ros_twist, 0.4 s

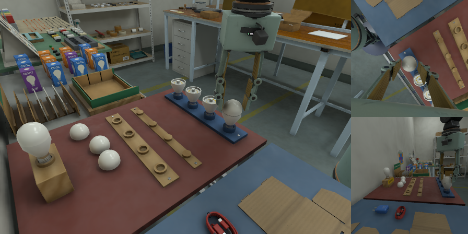R 342 -409 119, 0 -1 -100, 77 -64 1, 64. Base. Camera 813 -87 436, -51 -65 -57, -79 61 0

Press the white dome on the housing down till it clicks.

twist: {linear: {x: 0.000, y: -0.001, z: 0.042}, angular: {x: 0.00, y: 0.00, z: 0.00}}
gripper: {position: 0.024}
cmd_vel: {linear: {x: 0.000, y: 0.000}, angular: {z: 0.000}}
